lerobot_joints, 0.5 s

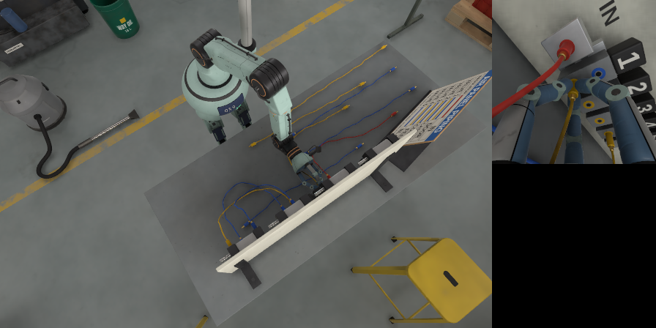R joints -9 60 110 8 -79 59, 659 78 923, 99 2 -10, 7 -87 50, 6, tips 0 -10 146, 9 5 145, -11 6 146. Torso joints 313. Base. Camera 844 -285 2083, -35 13 -93, 54 84 -8
{"j1.pos": -9.4, "j2.pos": 59.8, "j3.pos": 109.7, "j4.pos": 8.3, "j5.pos": -78.6, "j6.pos": 58.6, "grip.pos": 4, "thumb_x.pos": 0.0, "thumb_y.pos": -10.5, "thumb_z.pos": 145.6, "index_x.pos": 8.5, "index_y.pos": 5.1, "index_z.pos": 145.0, "middle_x.pos": -10.5, "middle_y.pos": 6.3, "middle_z.pos": 146.2, "t1.pos": 313.3, "forward.pos": 0.0, "left.pos": 0.0, "turn_left.pos": 0.0}

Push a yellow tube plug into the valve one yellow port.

{"j1.pos": -9.5, "j2.pos": 59.7, "j3.pos": 110.3, "j4.pos": 8.3, "j5.pos": -79.3, "j6.pos": 58.6, "grip.pos": 5, "thumb_x.pos": 0.0, "thumb_y.pos": -13.1, "thumb_z.pos": 145.9, "index_x.pos": 10.3, "index_y.pos": 6.1, "index_z.pos": 145.3, "middle_x.pos": -12.3, "middle_y.pos": 7.7, "middle_z.pos": 146.5, "t1.pos": 313.4, "forward.pos": 0.1, "left.pos": 0.0, "turn_left.pos": 0.0}
